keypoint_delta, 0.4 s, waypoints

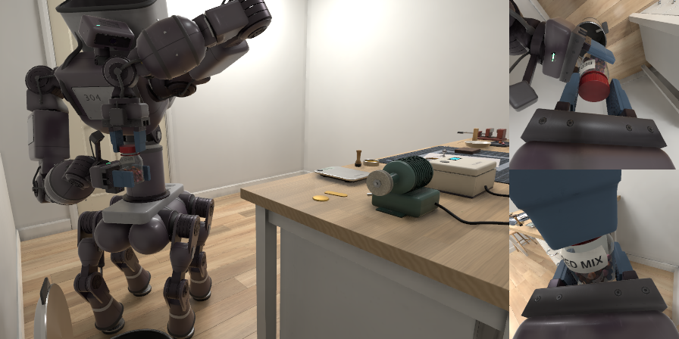R -296 184 749, 95 0 -32, -32 2 -95, 52. L -309 110 753, 1 100 0, 100 -1 -7, 44. Camera 1005, 0 22 98, 100 1 0

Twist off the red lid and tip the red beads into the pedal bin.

R500500502498499490504497508 L501498499469500543525499453
